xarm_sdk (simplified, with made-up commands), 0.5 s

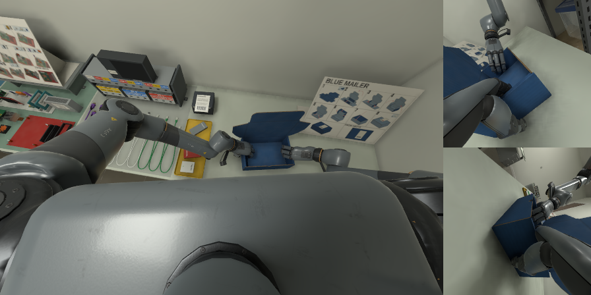R 352 -373 822, 54 9 -83, 0 99 11, 5, tips 18 49 122, 26 70 124, 6 71 124, -15 72 122. L 346 -124 817, 5 -5 -100, 0 100 -5, 37, tips 17 -30 123, 27 -86 125, 6 -81 124, -15 -79 121. Base. Head -3 69. Camera 104 -1 1568, 36 -2 -93, -5 -100 0
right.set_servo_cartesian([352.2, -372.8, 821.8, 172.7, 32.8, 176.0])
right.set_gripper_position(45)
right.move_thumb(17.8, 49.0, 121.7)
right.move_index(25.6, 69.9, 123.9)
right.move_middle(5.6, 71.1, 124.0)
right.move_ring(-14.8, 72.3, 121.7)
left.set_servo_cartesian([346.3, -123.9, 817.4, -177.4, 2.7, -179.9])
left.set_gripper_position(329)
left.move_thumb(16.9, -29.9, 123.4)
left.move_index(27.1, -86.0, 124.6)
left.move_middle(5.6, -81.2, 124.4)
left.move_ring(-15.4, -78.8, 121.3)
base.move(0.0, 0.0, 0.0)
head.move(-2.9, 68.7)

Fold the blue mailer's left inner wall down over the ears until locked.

right.set_servo_cartesian([350.8, -373.7, 815.0, 172.7, 35.2, 176.6])
right.set_gripper_position(0)
right.move_thumb(18.7, 61.5, 115.9)
right.move_index(25.6, 65.4, 123.1)
right.move_middle(5.6, 67.5, 122.8)
right.move_ring(-14.8, 69.0, 120.9)
left.set_servo_cartesian([346.2, -119.2, 812.1, -177.9, 2.6, -179.8])
left.set_gripper_position(309)
left.move_thumb(16.8, -33.7, 123.2)
left.move_index(27.2, -86.2, 124.5)
left.move_middle(5.6, -84.5, 125.3)
left.move_ring(-15.8, -82.0, 121.0)
